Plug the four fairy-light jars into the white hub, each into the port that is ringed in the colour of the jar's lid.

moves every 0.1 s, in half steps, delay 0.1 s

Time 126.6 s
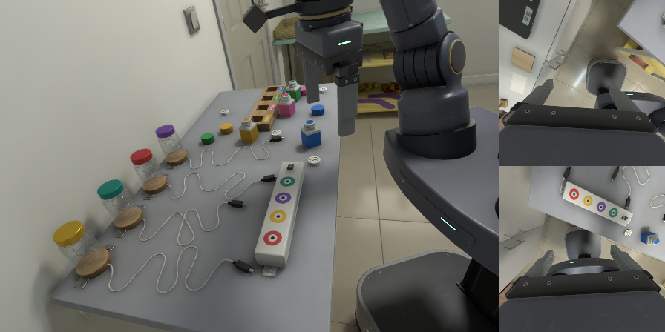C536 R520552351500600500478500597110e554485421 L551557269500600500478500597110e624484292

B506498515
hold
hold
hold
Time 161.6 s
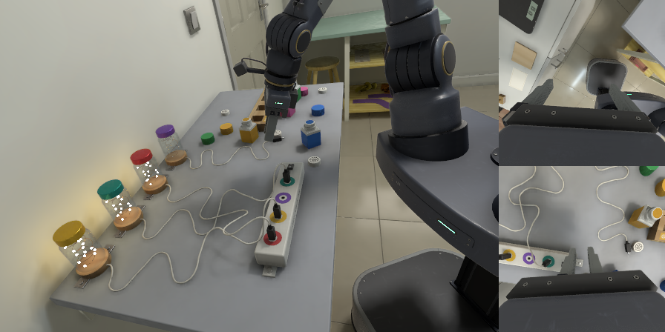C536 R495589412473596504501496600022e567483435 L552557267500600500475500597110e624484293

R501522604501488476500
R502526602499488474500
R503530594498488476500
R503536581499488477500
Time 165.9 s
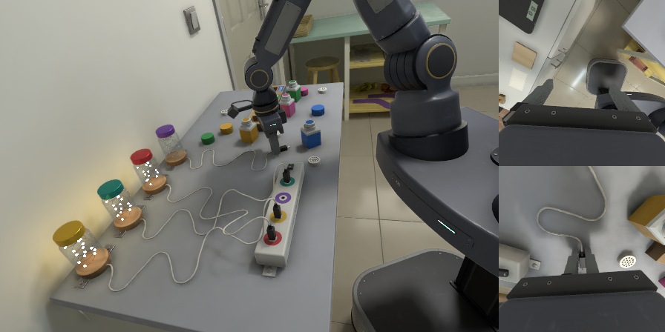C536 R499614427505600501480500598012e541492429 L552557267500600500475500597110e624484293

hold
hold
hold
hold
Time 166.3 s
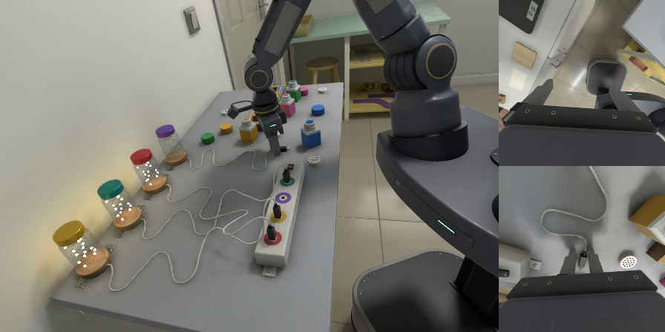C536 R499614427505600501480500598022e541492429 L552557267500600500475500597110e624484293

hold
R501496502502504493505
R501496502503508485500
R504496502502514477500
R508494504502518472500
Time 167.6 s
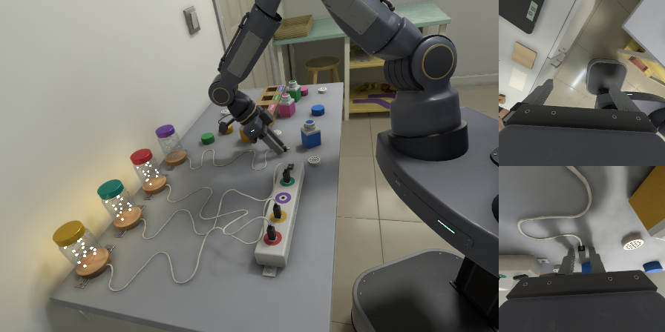C536 R503613428554584494512500599027e523505424 L552557267500600500475500597110e624484293

hold
hold
R501500502500500500473
hold
hold
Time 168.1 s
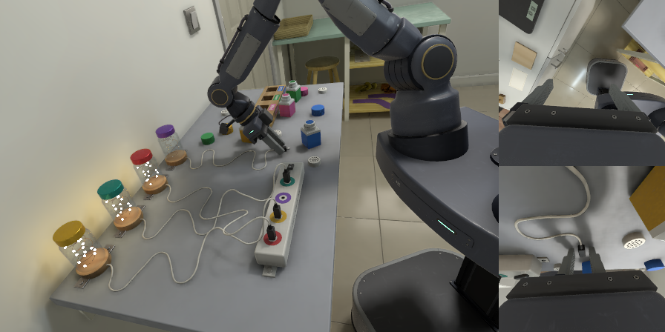C536 R503613428555583493513500599027e523506425 L552557267500600500475500597110e624484293

hold
hold
hold
hold
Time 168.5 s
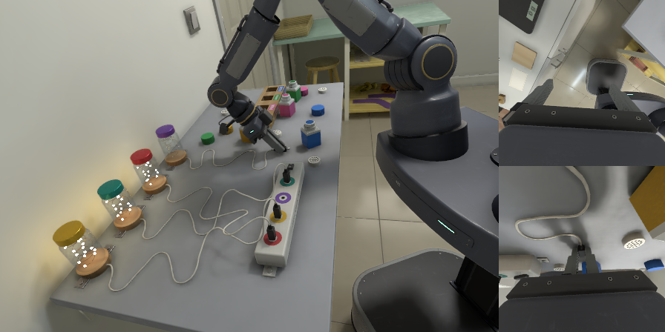C536 R503613428555583493513500599012e523506425 L552557267500600500475500597110e624484293

hold
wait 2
R502490499501502504500
R502480499503502513500
R502464496508504522500
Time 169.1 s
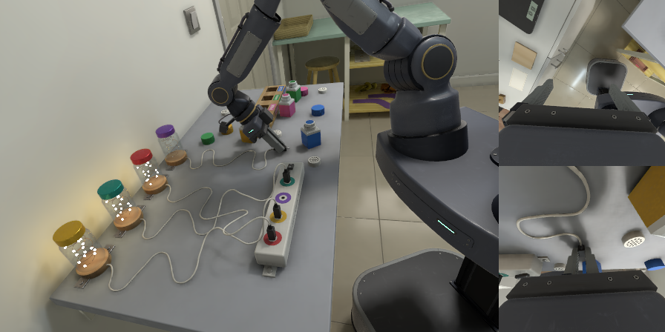C536 R503611428551586494514499599012e526503425 L552557267500600500475500597110e624484293

R502450490510506528500
R500440482511508532500
R500440472511508532500
R498444463511506532500
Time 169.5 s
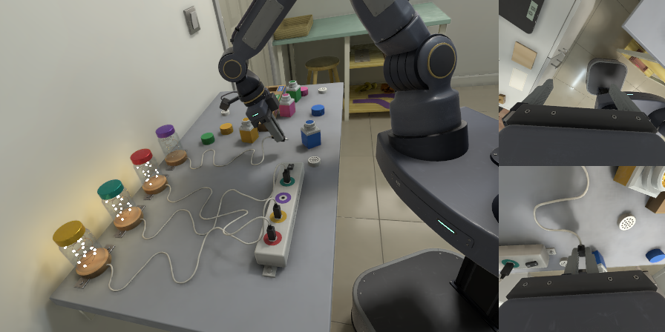C536 R503599424530596499520495598012e544490425 L552557267500600500475500597110e624484293

R498448457511506532500
R499454449511506532500
R499462443511508532500
R497468440511508532500
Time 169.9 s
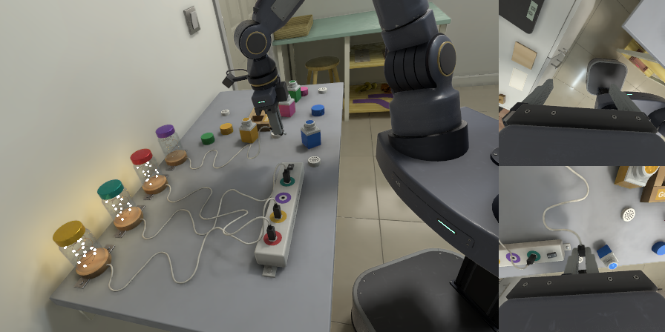C536 R502589413505600507526492596012e559483427 L552557267500600500475500597110e624484293

R497472437510506534500
R498476436510506534500
R498480436511508532500
R496486433513508534500e512492456
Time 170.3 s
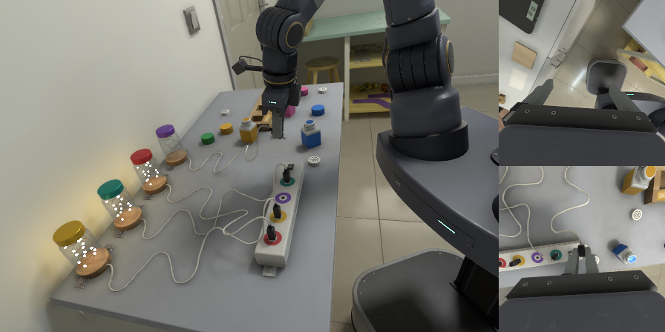C536 R502584399481597515533492594012e566481425 L552557267500600500475500597110e624484293

R496490430511508535500
R497494432510508534500
R496502433510508534500
R496510436511508532500
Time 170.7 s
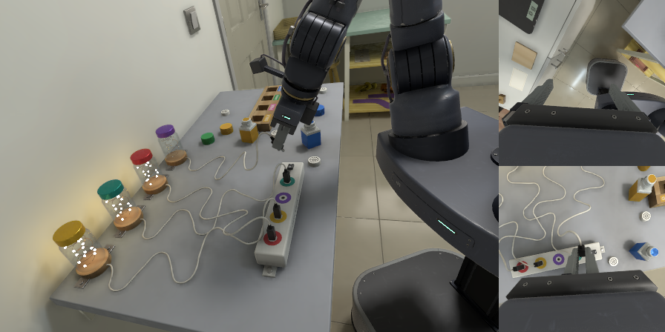C536 R501583383458587525540493591012e568480410 L552557267500600500475500597110e624484293

R497520437511508532500
R498534444510506534500
R497544456510506534500
R498546473510508534500
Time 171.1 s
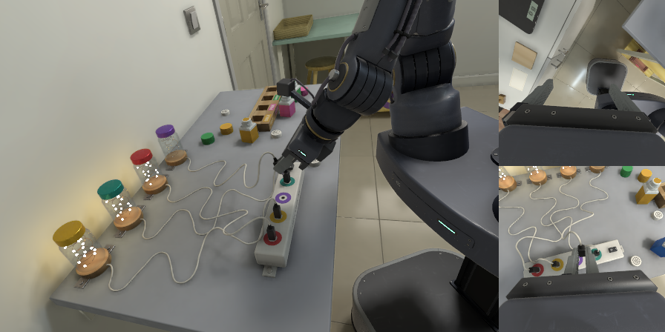C536 R500590371439572535546496589012e572486381 L552557267500600500475500597110e624484293

R500544487511508532500
R500532497508506525500
R500518503504502517500
R501506504
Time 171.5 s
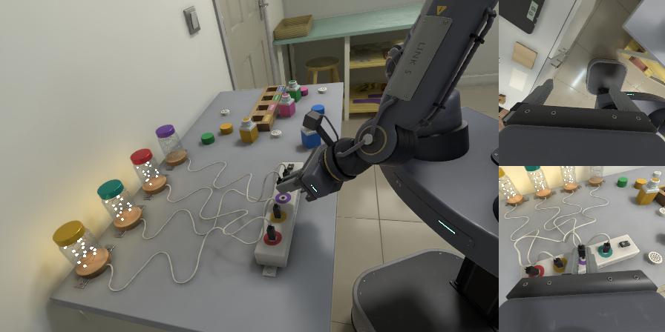C536 R499597369428556542550500586012e580498361 L552557267500600500475500597110e624484293

R503502503
hold
hold
hold
R501504502500502500500
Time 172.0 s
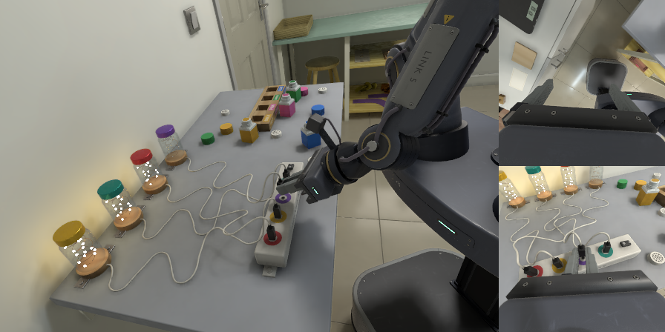C536 R499598369428556542550500586012e580499360 L552557267500600500475500597110e624484293

R501510502
R501512504
R501510504
R503510503
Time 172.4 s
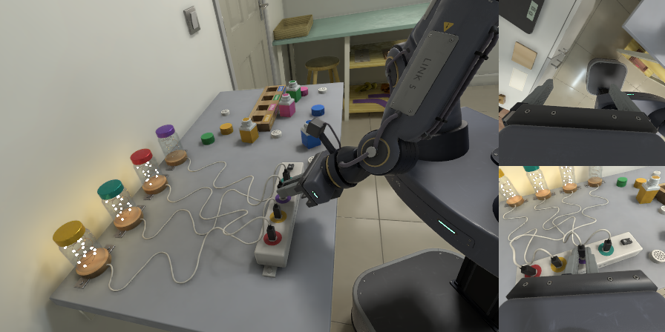C536 R499600369428556542551500586012e580501358 L552557267500600500475500597110e624484293

R501510502
R501514502
R501518502
R501522502
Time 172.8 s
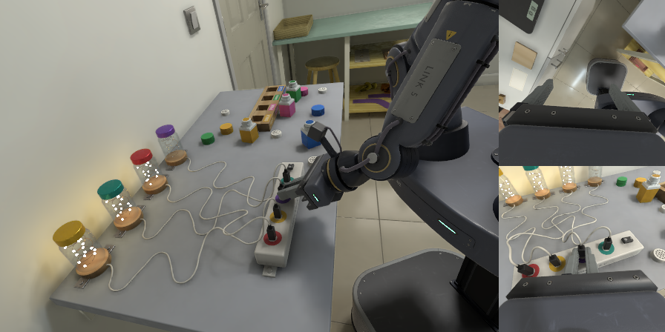C536 R499602369428554543551500586012e580503356 L552557267500600500475500597110e624484293

R501524502
R501520502
R501520502498500494500
hold
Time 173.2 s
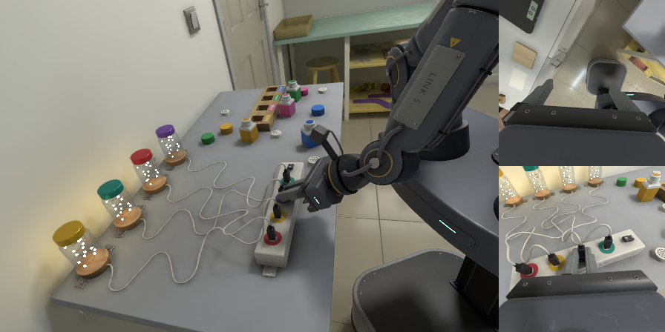C536 R499602369427553543551500586012e581504354 L552557267500600500475500597110e624484293

hold
R501510502
R501500502
R501498502
hold
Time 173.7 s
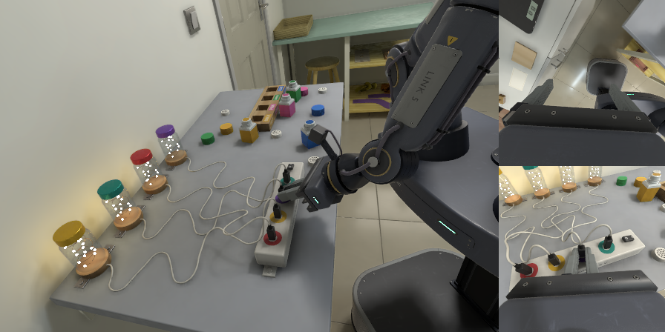C536 R499602369428555543551500586012e580503356 L552557267500600500475500597110e624484293

hold
hold
R503498500500500500514
hold
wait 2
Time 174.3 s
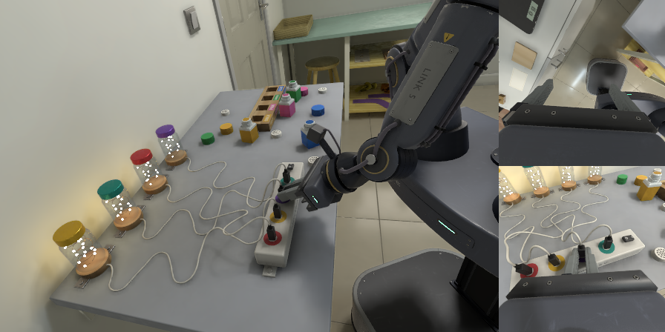C536 R499602369429556543551500586013e580503356 L552557267500600500475500597110e624484293

hold
hold
R507492499
R515480496
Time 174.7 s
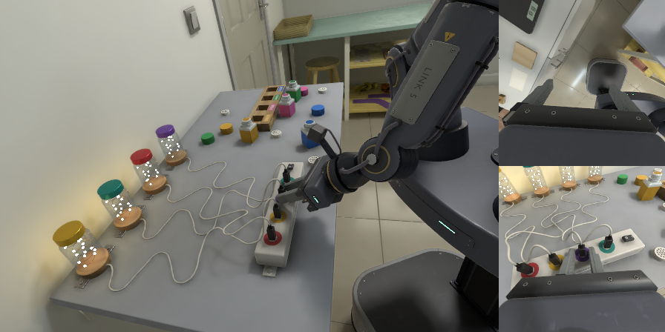C536 R500602368429556543551500586026e580502357 L552557267500600500475500597110e624484293

R522460489
R527442485
R528426487
R524420491
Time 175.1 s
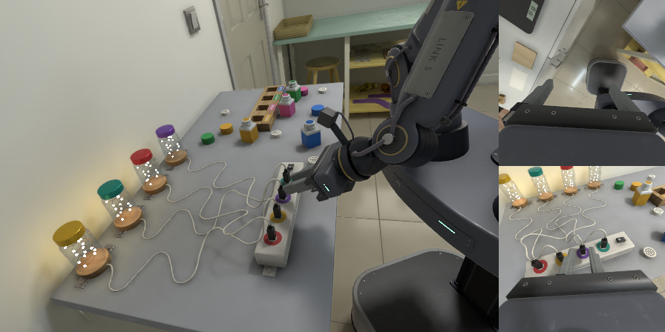C536 R505590365429556542551500586026e584493367 L552557267500600500475500597110e624484293

R515436493
R509458495
R504480499
hold
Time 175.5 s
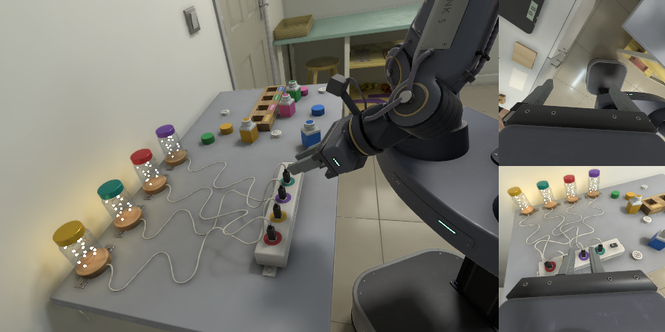C536 R508580364429556542551500586026e586488376 L552557267500600500475500597110e624484293

hold
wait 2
R501500504
hold
hold
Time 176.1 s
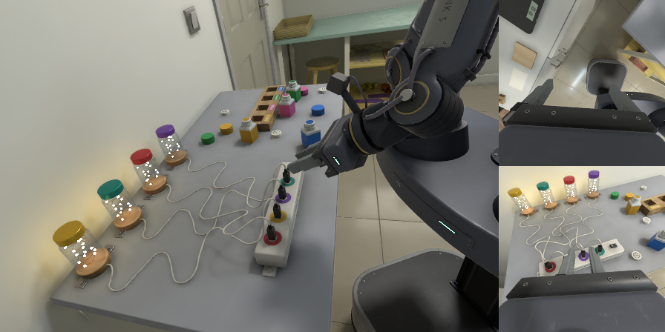C536 R507580364429556543551500586026e586488375 L552557267500600500475500597110e624484293

hold
hold
hold
hold
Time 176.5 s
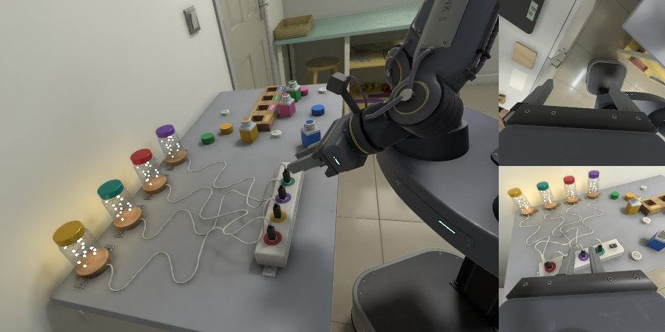C536 R507580364429556543551500586026e586488375 L552557267500600500475500597110e624484293

hold
hold
hold
hold
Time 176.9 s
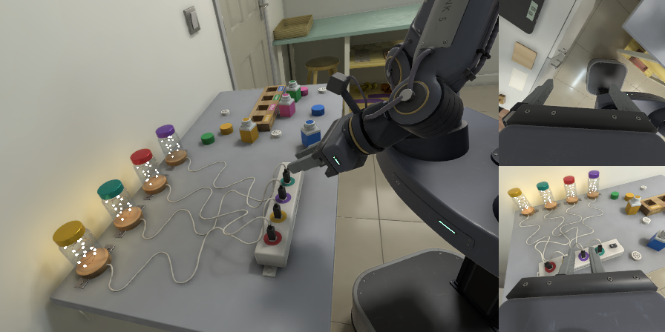C536 R507580364429556543551500586026e586488375 L552557267500600500475500597110e624484293

done
